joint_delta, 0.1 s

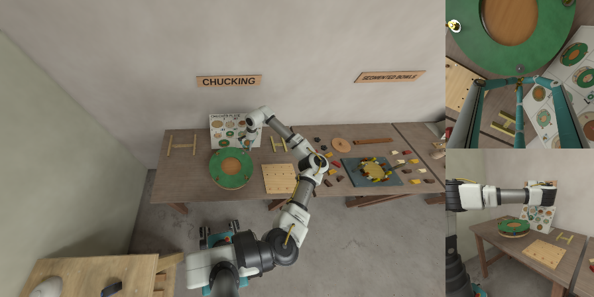R joints 91 50 -79 81 -93 99 -145, 594 -274 140, 0 0 -100, 100 -8 0, 10, tips 0 -12 198, 9 5 198, -10 6 198. Torso joints 332. Base. Head -10 58. Camera 89 -21 1008, 52 -9 -85, -17 -98 0

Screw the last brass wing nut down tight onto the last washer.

R512488504505507514353490t500515495i486488493m515487493 B500500500 E500500
